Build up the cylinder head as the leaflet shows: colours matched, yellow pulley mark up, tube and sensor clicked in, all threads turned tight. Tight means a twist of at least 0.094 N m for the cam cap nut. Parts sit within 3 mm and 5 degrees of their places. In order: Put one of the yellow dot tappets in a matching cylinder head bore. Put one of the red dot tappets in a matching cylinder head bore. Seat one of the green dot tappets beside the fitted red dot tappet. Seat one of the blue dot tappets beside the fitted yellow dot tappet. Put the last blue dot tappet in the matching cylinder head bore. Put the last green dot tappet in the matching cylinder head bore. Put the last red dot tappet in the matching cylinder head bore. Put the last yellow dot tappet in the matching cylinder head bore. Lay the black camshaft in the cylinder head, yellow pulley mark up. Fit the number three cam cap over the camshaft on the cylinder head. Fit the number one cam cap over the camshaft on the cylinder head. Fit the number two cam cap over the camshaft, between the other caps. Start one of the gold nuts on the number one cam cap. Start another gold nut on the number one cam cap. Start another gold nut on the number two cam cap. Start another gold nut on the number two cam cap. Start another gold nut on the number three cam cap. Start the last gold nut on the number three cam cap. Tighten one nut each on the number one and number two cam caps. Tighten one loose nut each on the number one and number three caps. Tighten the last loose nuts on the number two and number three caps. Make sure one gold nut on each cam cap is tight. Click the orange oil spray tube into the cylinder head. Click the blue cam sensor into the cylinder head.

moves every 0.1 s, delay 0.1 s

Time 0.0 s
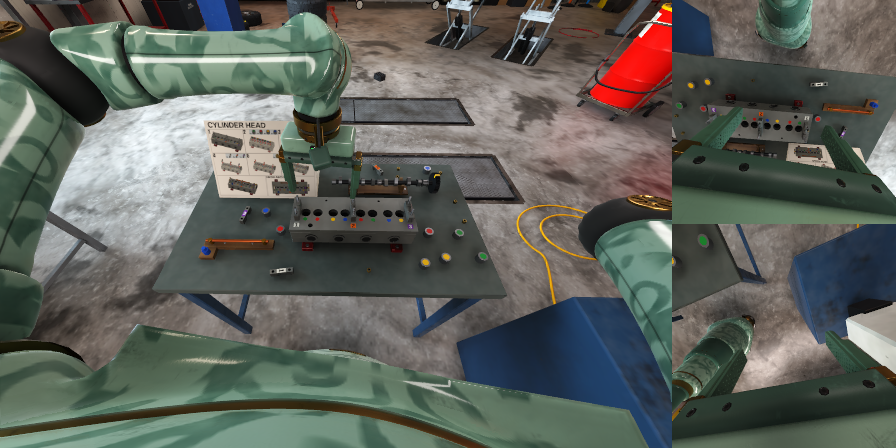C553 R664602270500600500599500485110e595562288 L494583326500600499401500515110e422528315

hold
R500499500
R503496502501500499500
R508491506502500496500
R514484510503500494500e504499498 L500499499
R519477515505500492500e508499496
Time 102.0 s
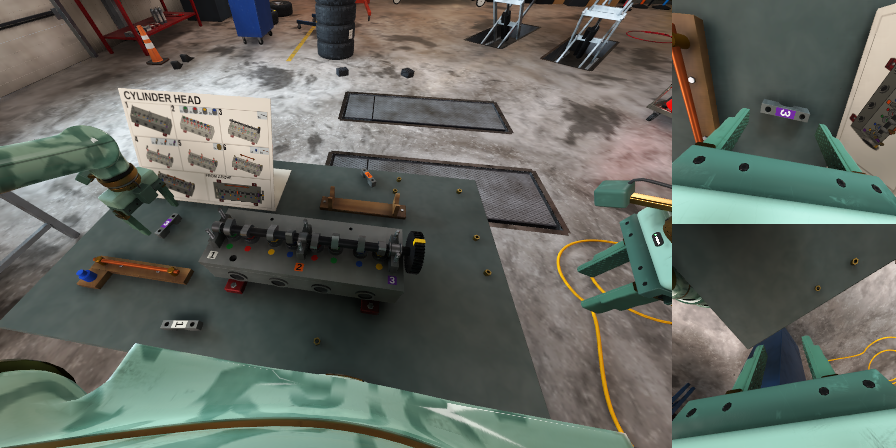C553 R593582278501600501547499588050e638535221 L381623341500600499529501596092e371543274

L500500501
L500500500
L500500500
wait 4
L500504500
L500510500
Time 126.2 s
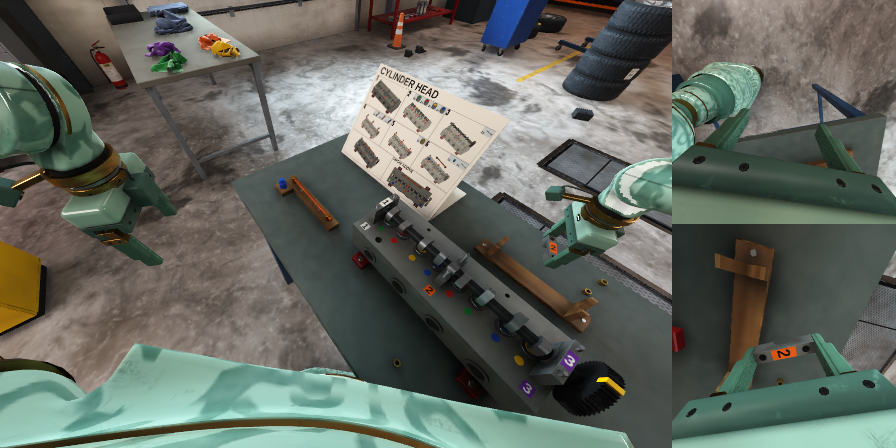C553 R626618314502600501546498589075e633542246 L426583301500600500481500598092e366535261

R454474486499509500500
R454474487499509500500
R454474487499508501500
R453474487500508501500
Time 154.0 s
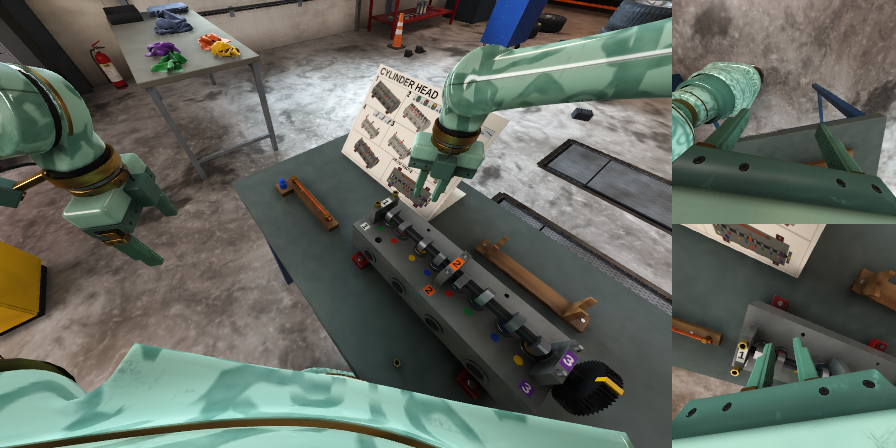C553 R551590330501600502596500471026e599511282 L426584301500600500481500598092e365535261

R549512475500491500500
R549513474500490499500
R549513474499490499500e538520464
R548512475499491500500e536527462
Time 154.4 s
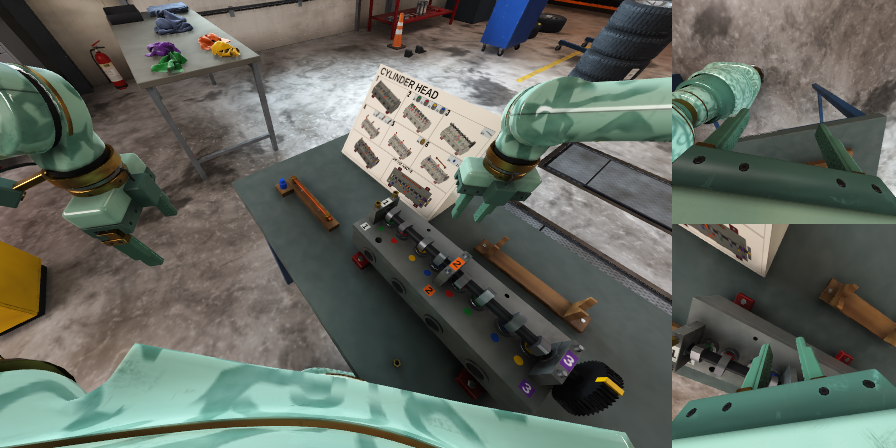C553 R571595320500600502599500485034e616516269 L426584301500600500481500598092e365535261

R549512475500491500500
R549512475500491500500
R549512475500490499500
R548513475499490499500
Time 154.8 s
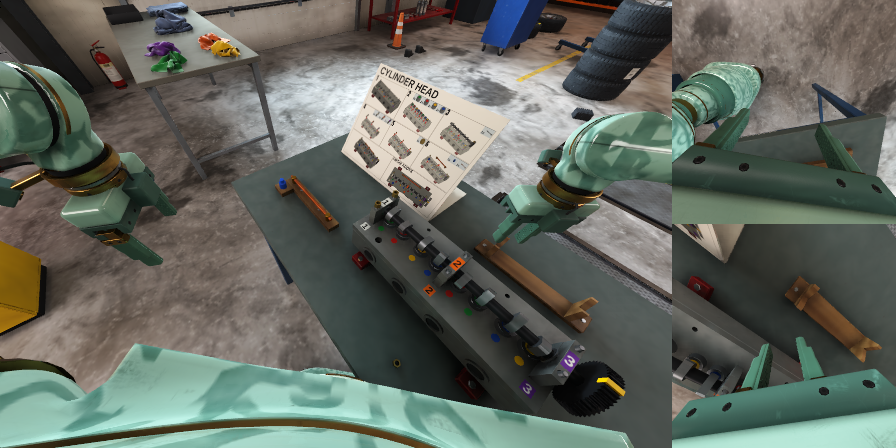C553 R589599311500600502600500497034e630526251 L426583301500600500481500598092e365535261

R548513475499491500500
R548512475500491500500
R548512476500491500500
R549512475500491499500
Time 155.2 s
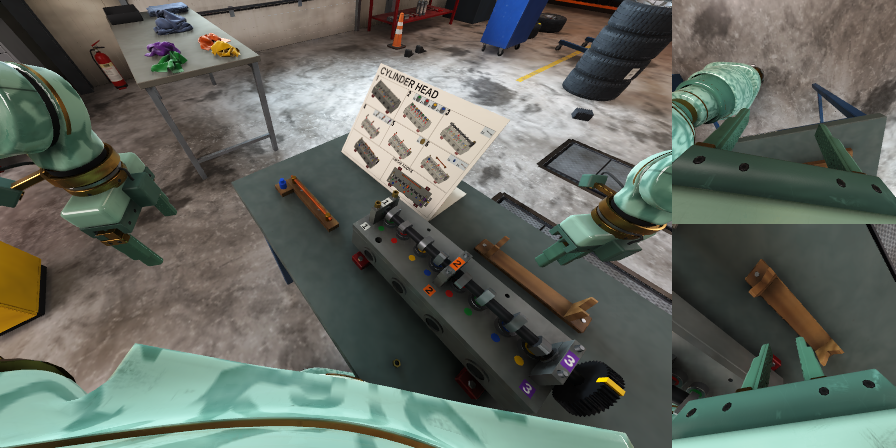C553 R612605299500600502599500512034e637534233 L426583301500600500481500598092e365535261

R549512475500491499500
R548512476500491500500
R549512476500490500500
R549512476500490499500
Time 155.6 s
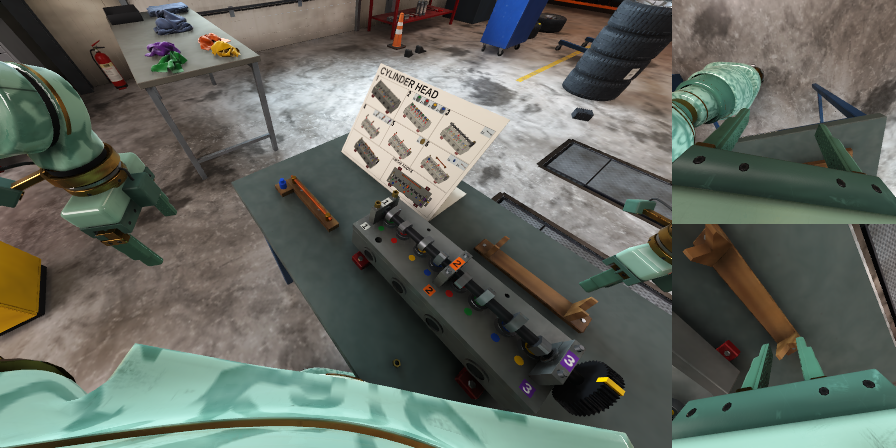C553 R632611289500600501597500525034e638540218 L426583301500600500481500598092e365535261

R549512476500491499500
R549512475500491499500
R549512476500490499500
R548512476500490499500
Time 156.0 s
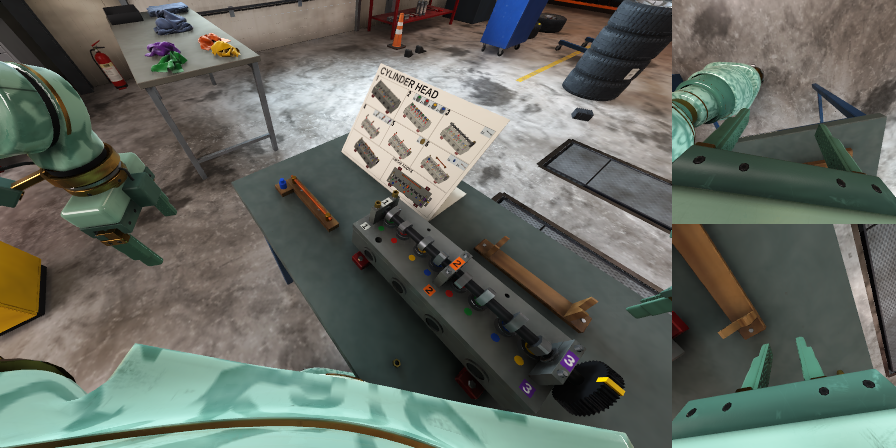C553 R653616278500600501592499538034e637542210 L426583301500600500481500598092e365535261

R548512476500491499500
R548512476501491500500
R547511478501491499500
R543511480500492499500
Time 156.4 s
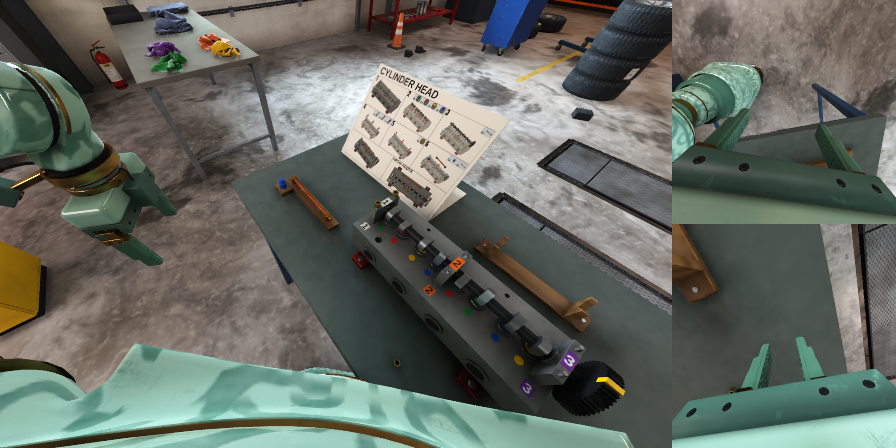C553 R673621268500600501586499550034e637542209 L426583301500600500481500598092e365535261

R535509484500493499500
R525506489500495499500
R514503494500497499500
hold
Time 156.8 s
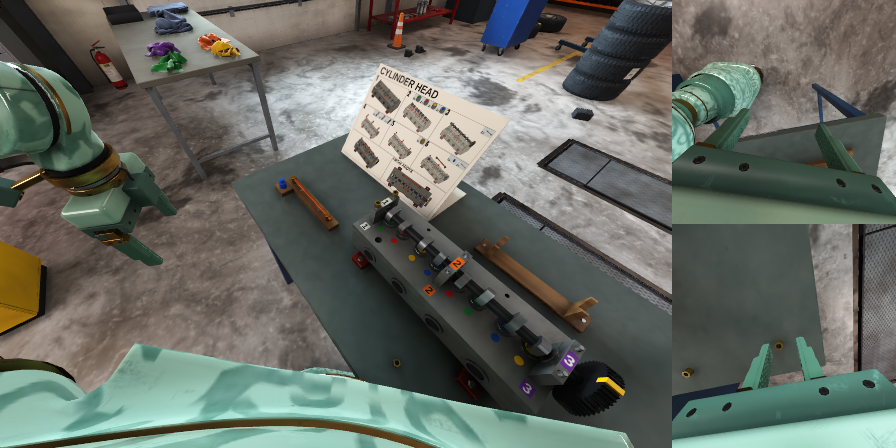C553 R688625260500600501581499559034e638542215 L426583301500600500481500598092e365535261

R501499500
R500499501
hold
hold
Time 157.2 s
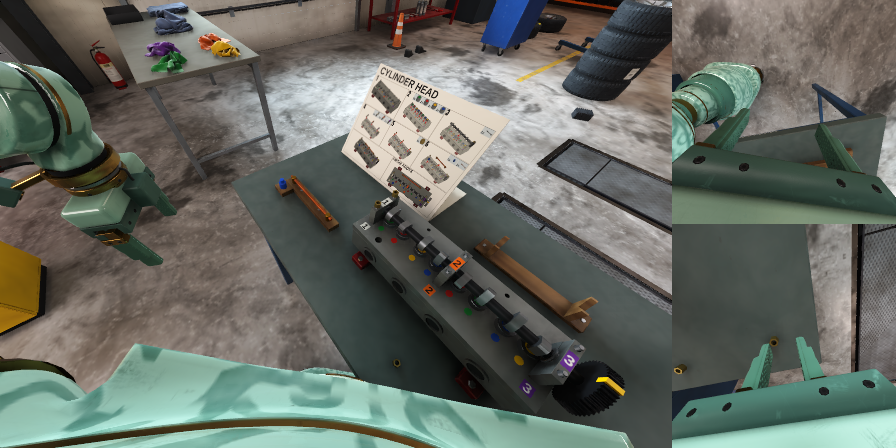C553 R689625260501600501580499560034e638542216 L426583301500600500481500598092e365535261

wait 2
R499501499500496500500
R498504497500492500500
R496507495500485500500
R494510493500480500500
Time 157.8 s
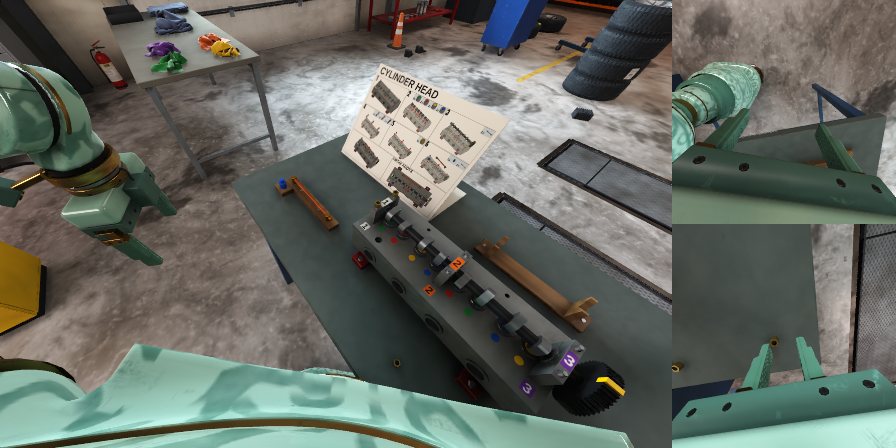C553 R689626260501600501577499564034e638542216 L426583301500600500481500598092e365535261

R494511493500479500500
R495511495501482500500
R497511497500489500500
R499509498
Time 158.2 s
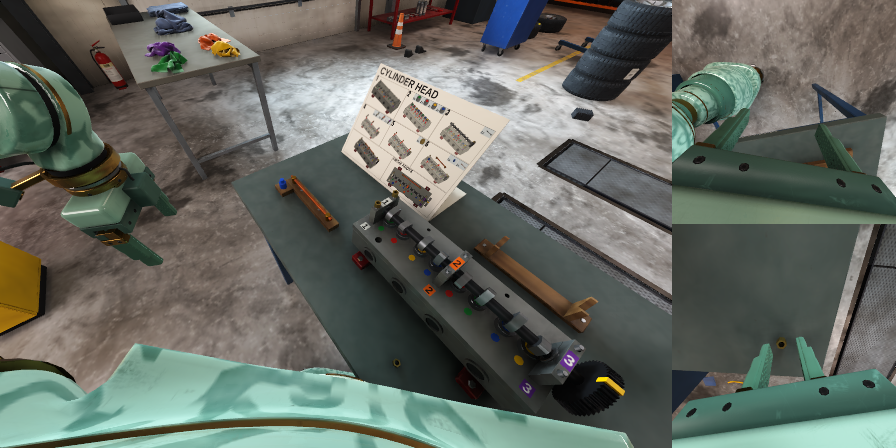C553 R686630257501600501556498583034e638543214 L426583301500600500481500598092e365535261

R500505499
R500502499501500500466
hold
hold
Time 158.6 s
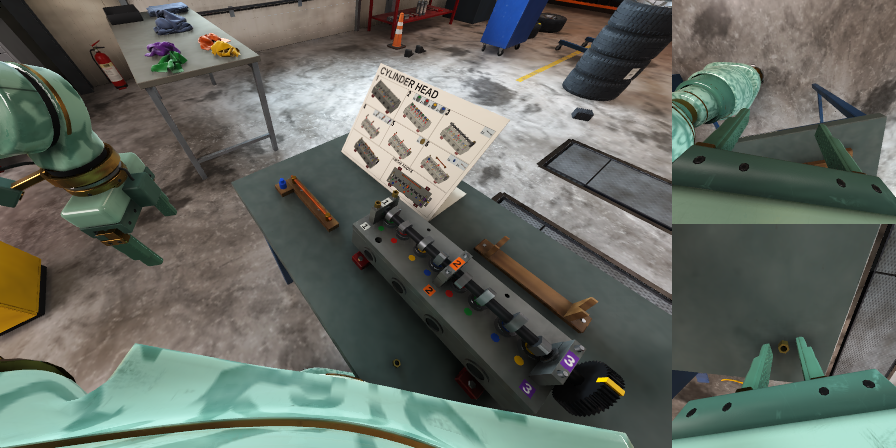C553 R686633257501600501553499585026e638543215 L426583301500600500481500598092e365535261

hold
R500499500
R500496500
R500493500
R499492500
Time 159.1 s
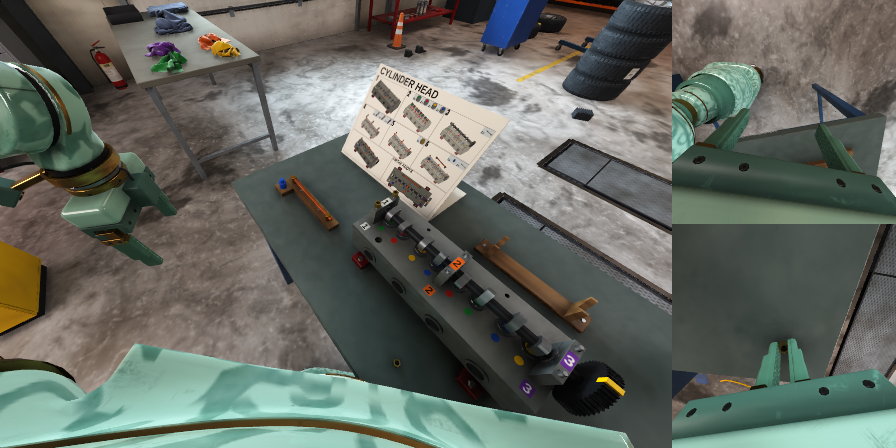C553 R686633257501600502553498585012e638543215 L426583301500600500481500598092e365535261

R499493500
R500496500
hold
hold
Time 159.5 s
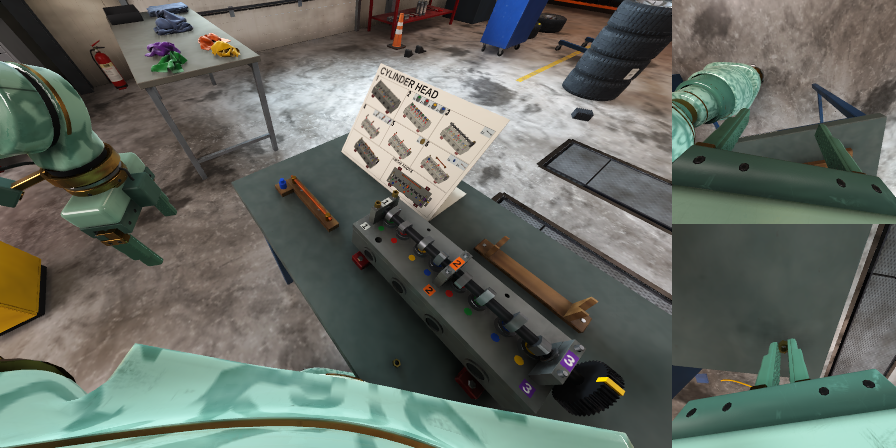C553 R686630257501600502553498585012e638543213 L426583301500600500481500598092e365535261

hold
B499500497
B497502487
B494504472
B491506456
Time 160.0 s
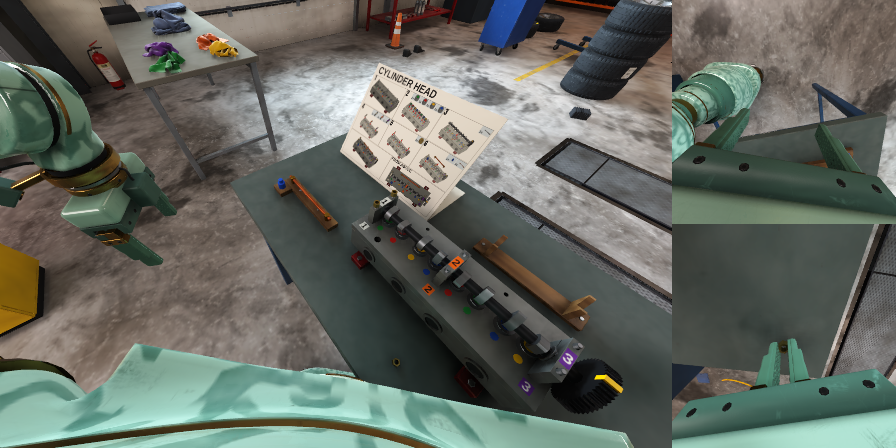C553 R686630257501600502553498585012e638543213 L426583301500600500481500598092e365535260

B488508444
B486510435
B485511428
B484511424
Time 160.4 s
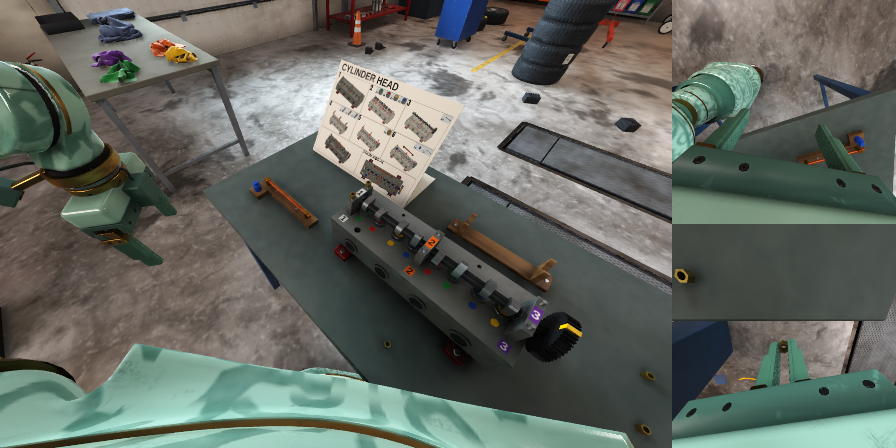C553 R686630257500600502553498585012e637543213 L426583301500600500481500598092e365535261

B484511425
B485510427
B486509434
B488508443
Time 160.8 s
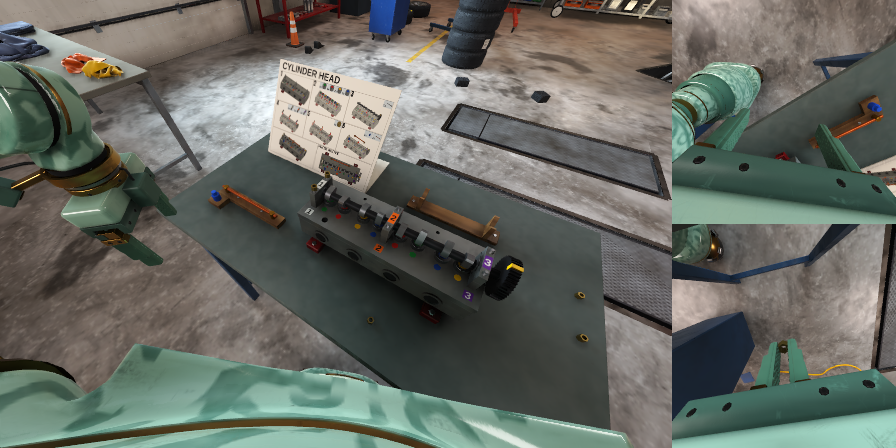C553 R686630257500600502553498585012e637543209 L426583301500600500481500598092e366535264

B490507455
B494505469
B497502485
R500500501499500500500
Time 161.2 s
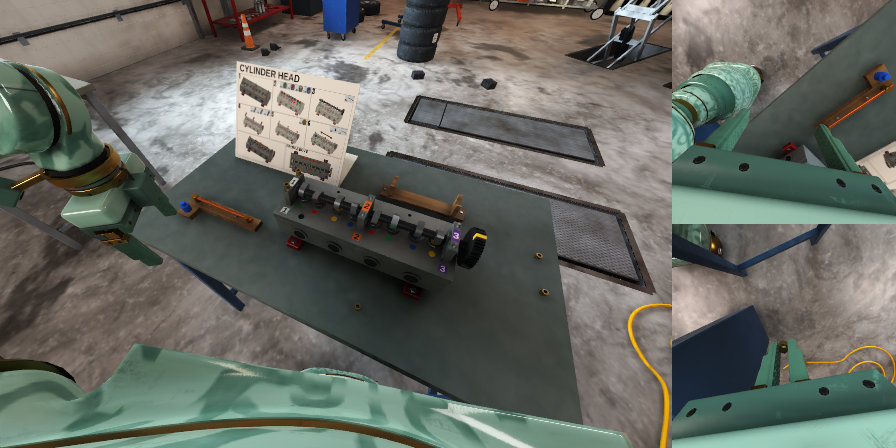C553 R686630257501600502553498585012e638543213 L426583301500600500481500598092e366535261

hold
hold
hold
R492496503500499500500
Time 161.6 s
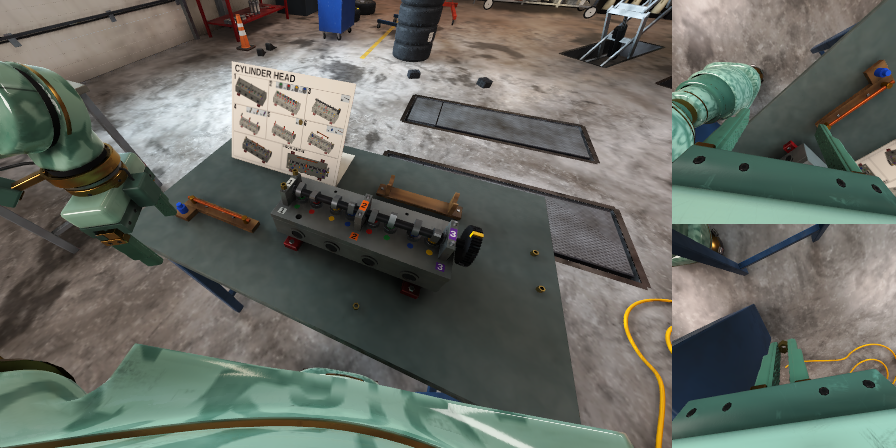C553 R686630257501600501553499585012e638543213 L426583301500600500481500598092e365535261

R483493508500498500500
R471488514500497500500
R460484518500495500500
R454482521500494501500
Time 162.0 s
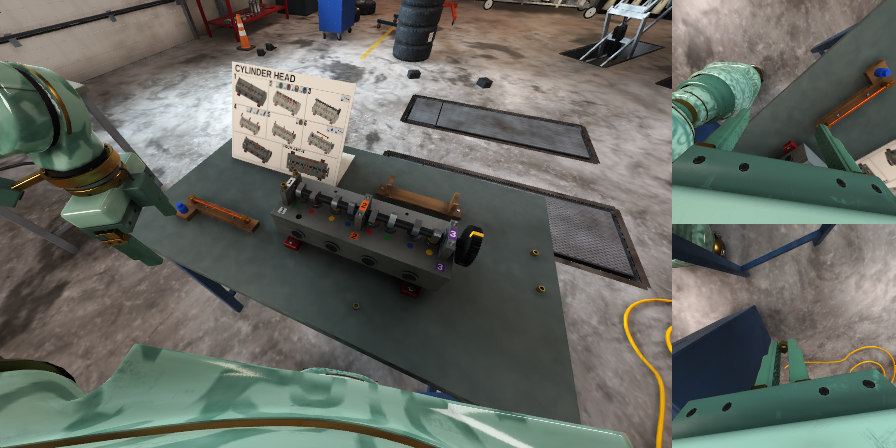C553 R680628260501600501551498586012e637543209 L426583301500600500481500598092e365535261

R452481523500494501500
R451481524500495501500
R451481523500495501500
R450481523499494501500
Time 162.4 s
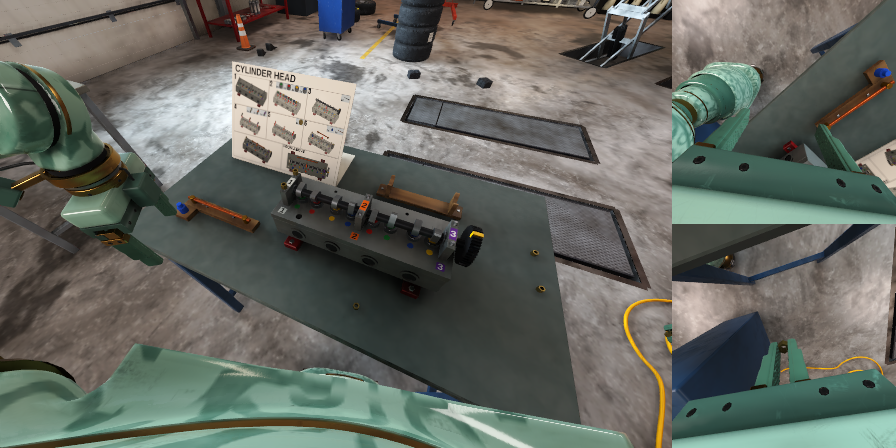C553 R661620270501600502544498590012e636542204 L426583301500600500481500598092e365535261

R451481522499494501500
R451481523500494501500
R451481523500494501500
R451481523500494501500
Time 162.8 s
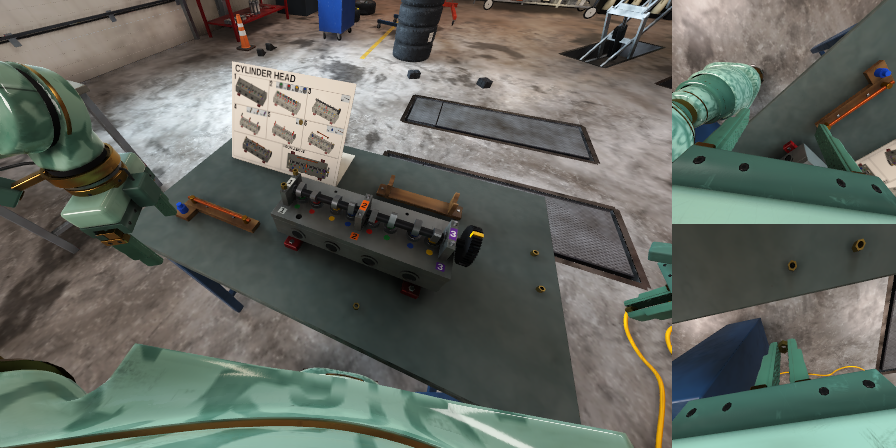C553 R643613278501600501537498593012e637541208 L426583301500600500481500598092e365535261

R451481523500494501500
R452481523500494500500
R452481523499495500500e500492536 Le500501500
R452480523499495500500e499489538
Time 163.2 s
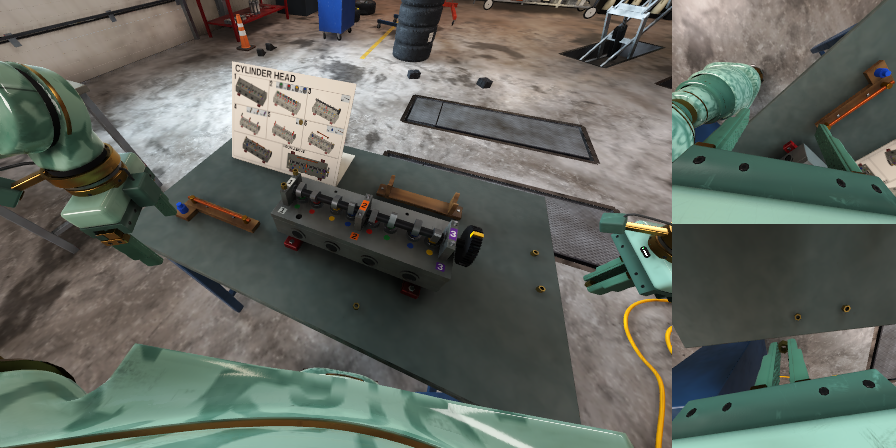C553 R620604289501600502528498596012e638540219 L426583301500600500481500598092e365535261

R452480523500494500500e495488542
R452481523500494501500e493487542
R452481523500494501500
R452481522500495501500
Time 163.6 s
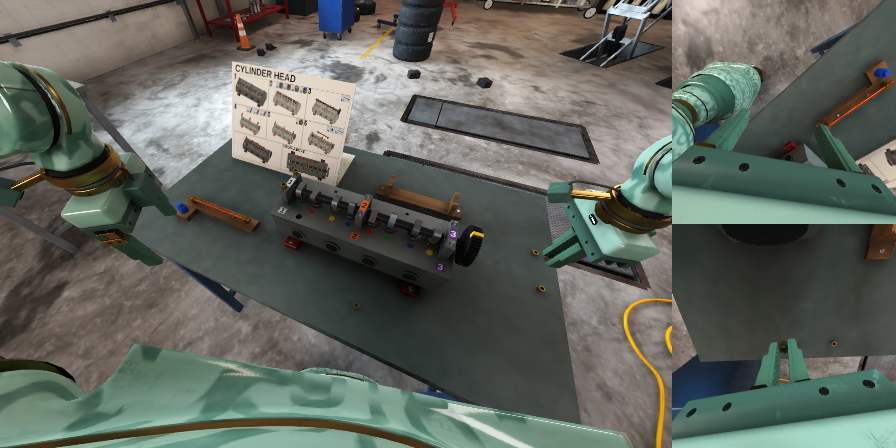C553 R600596299501600502521498598012e636535236 L426583301500600500481500598092e365536261

R452481522500495500500
R451484524500494500500
R450488524501494501500
R450495524501494501500
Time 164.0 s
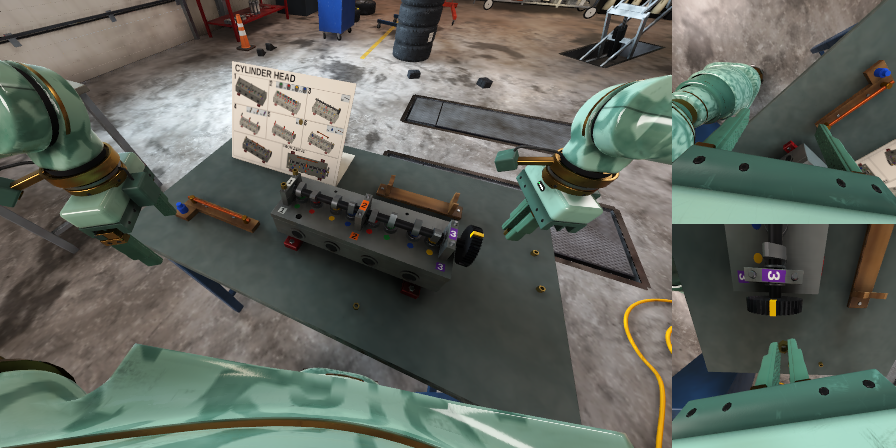C553 R579588309501600501513499599012e628528256 L426583301500600500481500598092e365536261

R450499524501494501500
R450502525500494500500
R450502525500494500500
R448503525501494500500
